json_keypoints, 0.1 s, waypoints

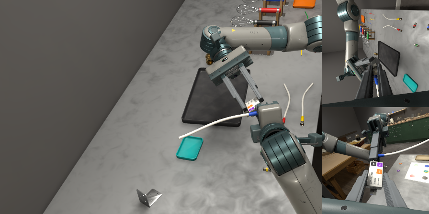R 589 212 254, -69 67 -28, 71 56 -42, 39. L 547 265 274, 43 -83 -37, -21 31 -93, 11. Camera 306 1067 1011, 43 -64 -64, -88 -45 -15
{"right": {"points": [671.7, 131.7, 286.8, 567.7, 195.2, 265.9, 609.9, 228.5, 241.3]}, "left": {"points": [496.2, 363.9, 318.3, 544.3, 269.7, 259.6, 550.6, 260.2, 288.1]}}

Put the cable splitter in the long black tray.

{"right": {"points": [671.5, 131.0, 288.3, 571.6, 197.4, 263.4, 607.2, 225.0, 243.0]}, "left": {"points": [496.6, 364.6, 318.4, 546.1, 269.0, 264.5, 548.8, 262.0, 283.0]}}
